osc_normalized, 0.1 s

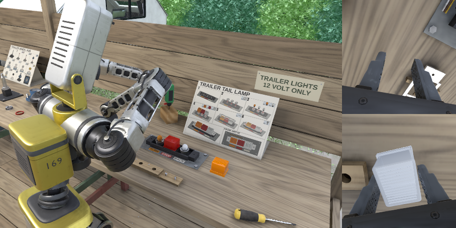R 253 115 855, 0 0 -100, -43 90 0, 55. L 534 183 917, 0 0 -100, -91 -42 0, 40. Base. Camera -264 -707 1514, 66 60 -44, 68 -73 3

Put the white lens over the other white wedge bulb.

[0.000, 0.000, -0.002, 0.000, 0.000, 0.000, 0.29, 0.000, 0.000, 0.000, 0.000, 0.000, 0.000, 0.27, 0.000, 0.000, 0.000]
